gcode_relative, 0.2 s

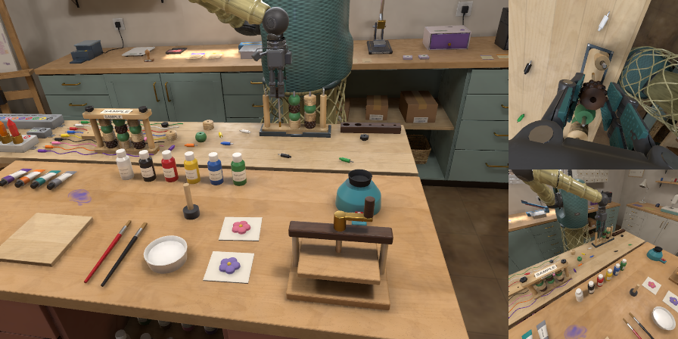R 536 122 1008, 0 -1 -100, -97 -26 0, 39. Base. Camera 1735 662 1467, -75 -42 -51, -44 89 -7

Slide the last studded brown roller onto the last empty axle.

G91 G1 X0.3 Y-0.1 Z-27.1 A0.0 B0.0 C0.0 S29.3
